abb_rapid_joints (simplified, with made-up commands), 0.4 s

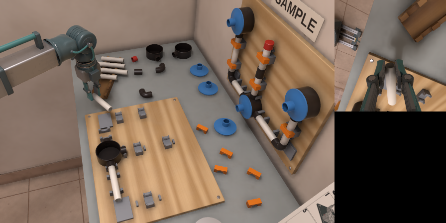R joints -31 88 122 129 0 -88 93, 656 372 934, 0 1 -100, 88 48 0, 18. Torso joints 696. Base. Camera 682 -455 1662, 20 66 -72, 96 -28 1
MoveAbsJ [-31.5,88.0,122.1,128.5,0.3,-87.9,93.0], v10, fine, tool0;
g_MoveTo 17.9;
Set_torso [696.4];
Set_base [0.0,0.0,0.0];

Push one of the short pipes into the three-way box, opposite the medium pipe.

MoveAbsJ [-25.3,86.6,108.8,115.1,0.1,-86.4,114.8], v200, fine, tool0;
g_MoveTo 9.0;
